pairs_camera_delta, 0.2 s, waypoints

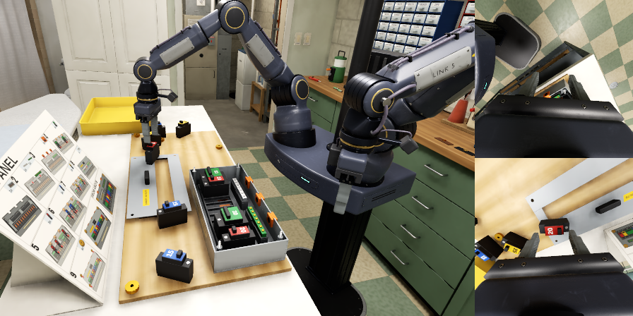R -297 -78 1024, -5 89 45, -11 45 -89, 60. L 222 87 627, -6 89 45, -42 39 -82, 60. Base. Camera 532, 6 -89 -45

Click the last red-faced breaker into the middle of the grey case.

R: position x=+0 y=+12 z=+6 | base forward=+0 left=+0 turn_left=+0.0
